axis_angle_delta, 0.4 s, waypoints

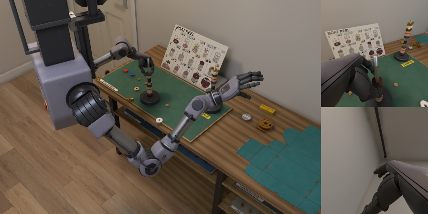R 684 -318 495, 92 -36 -18, 16 -9 98, 96, tips 15 -12 123, 26 105 124, 5 106 125, -16 106 122, -40 102 103. L 508 337 206, 6 -48 -87, -97 -24 7, 17, tips 15 -24 125, 22 -68 125, 5 -44 65, -12 -42 58, -28 -39 53. Base. Camera -134 -1170 1369, 32 68 -66, 90 -44 -1

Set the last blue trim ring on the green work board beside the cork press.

right index: 0.0 0.0 0.0; ring: 0.0 0.0 0.0
left position: 0.0 0.0 0.0; gripper: 2.3; thumb: 0.0 0.4 0.0; index: 0.0 -0.4 0.0; middle: 0.0 0.0 0.6; ring: 0.0 0.1 0.5; little: 0.0 0.1 0.4
base: 0.0 0.0 0.0
